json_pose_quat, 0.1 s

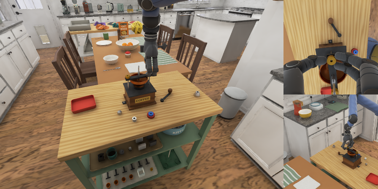R 781 -77 174, 0 0 -100, -99 -13 1, 20, tips 0 -23 159, 15 20 160, -15 20 160. Base. Head -3 38. Camera 143 -7 526, 79 -3 -62, -4 -100 0
{"arm": {"position": [0.781, -0.077, 0.174], "rotation": [0.003, 0.751, -0.661, 0.000], "gripper": 0.020, "thumb": [0.000, -0.023, 0.159], "index": [0.015, 0.020, 0.160], "middle": [-0.015, 0.020, 0.160]}, "base": [0.000, 0.000, 0.000], "head": [-0.044, 0.660]}

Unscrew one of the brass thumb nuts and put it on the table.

{"arm": {"rotation": [0.003, 0.590, -0.807, -0.002], "thumb": [0.000, -0.022, 0.158]}, "head": [-0.041, 0.661]}
